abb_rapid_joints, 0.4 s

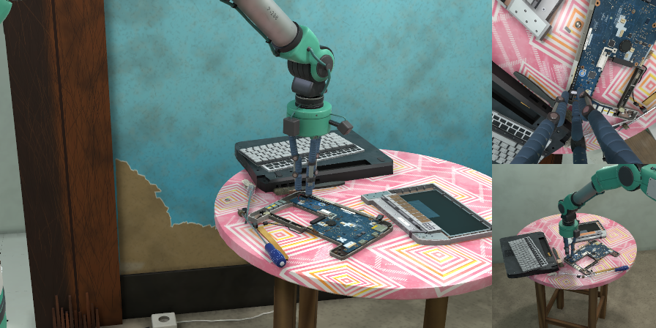R joints -31 53 24 55 0 48 -155, 808 468 40, 0 0 -100, 10 -99 0, 21. Torso joints 164. Camera 347 -1217 821, 17 91 -39, 98 -18 1
MoveAbsJ [-31.0,53.3,23.8,55.1,0.1,47.6,-154.9], vmax, fine, tool0;
g_MoveTo 21.3;
Set_torso [163.9];

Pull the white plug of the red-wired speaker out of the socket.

MoveAbsJ [-31.3,48.4,26.1,60.3,-0.2,45.4,-133.4], vmax, fine, tool0;
g_MoveTo 14.3;
